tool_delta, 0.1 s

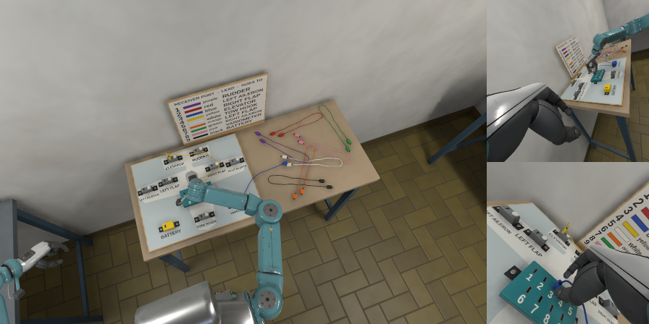R -242 1281 491, 0 100 0, -33 0 94, 13, tips 15 27 124, 15 66 126, 6 44 74. L -663 1114 168, 30 95 6, -35 17 -92, 15, tips 15 -26 124, 15 -68 125, 7 -44 74. Base. Camera 1356, -2 90 43, 100 2 0

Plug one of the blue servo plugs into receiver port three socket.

R501499500500500500496t500504500i500496500m500500501 L500500500500500500501t500500500i500501500m500500500 B500500500
